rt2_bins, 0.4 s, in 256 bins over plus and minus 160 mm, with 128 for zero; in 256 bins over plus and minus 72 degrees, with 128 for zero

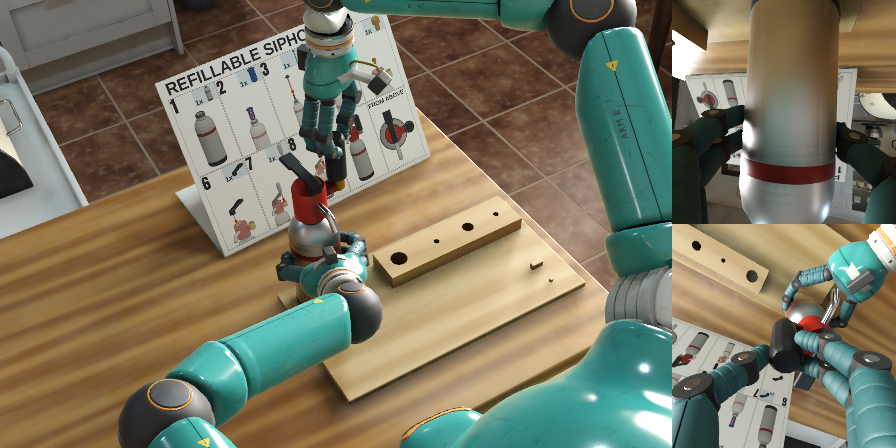R 530 -277 1145, 0 2 -100, -19 98 2, 18, tips 0 -18 144, 12 17 146, -12 18 146. L 537 -232 959, 74 -51 -44, 56 83 -1, 64, tips 0 45 145, 12 -36 147, -12 -36 147. Base. Camera -118 390 1916, 50 -50 -71, -75 -66 -6

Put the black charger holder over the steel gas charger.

0 127 129 128 127 128 54 248 128 128 128 128 128 128 128 128 128 128 128 128 128 128 128 156 128 128 128 128 128 128 128 128 128 128 128 128
